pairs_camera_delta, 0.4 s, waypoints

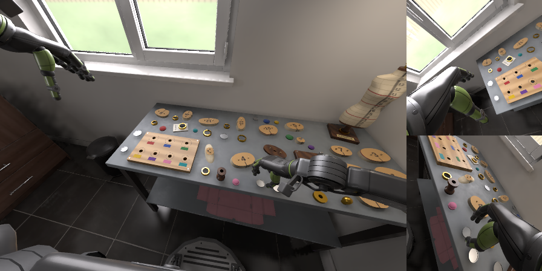R 226 164 517, 0 71 70, -47 -62 63, 43, tips 15 18 124, 24 75 125, 6 76 125, -10 40 66, -22 39 60. L -363 -141 382, 0 71 70, -13 70 -71, 96, tips 15 12 123, 21 -106 124, 4 -106 125, -13 -107 122, -28 -104 102. Base. Head 7 45. Camera 530, 0 -71 -70

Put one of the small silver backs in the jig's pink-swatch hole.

R: position x=+4 y=+28 z=+28 rotation rx=-0.1 ry=-0.2 rz=-0.3 grip=+1 thumb thumb_x=+0 thumb_y=+0 thumb_z=+0 index index_x=+0 index_y=+0 index_z=+0 middle middle_x=+0 middle_y=+0 middle_z=+0 little little_x=+1 little_y=+0 little_z=+0 | L: position x=+0 y=+0 z=+1 rotation rx=-0.1 ry=+0.0 rz=+0.0 | base forward=+0 left=+0 turn_left=+0.0
